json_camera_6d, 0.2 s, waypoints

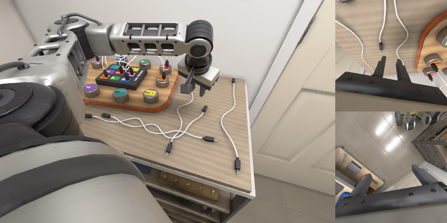R 479 211 -32, 0 73 69, -66 -52 55, 110. L 102 -74 529, 16 41 90, -77 -51 37, 29. Base. Head 49 44. Camera 423, 0 -73 -69
{"right": {"position": [0.479, 0.211, -0.032], "rotation": [-0.752, 0.454, -0.478, -0.659, -0.518, 0.546], "gripper": 0.110}, "left": {"position": [0.102, -0.074, 0.529], "rotation": [-0.613, 0.754, -0.235, -0.774, -0.513, 0.372], "gripper": 0.029}, "base": [0.000, 0.000, 0.000], "head": [0.850, 0.759]}

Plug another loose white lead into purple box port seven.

{"right": {"position": [0.479, 0.212, -0.032], "rotation": [-0.752, 0.453, -0.478, -0.659, -0.518, 0.545], "gripper": 0.110}, "left": {"position": [0.127, -0.048, 0.542], "rotation": [-0.477, 0.835, -0.273, -0.857, -0.373, 0.355], "gripper": 0.029}, "base": [0.000, 0.000, 0.000], "head": [0.849, 0.759]}
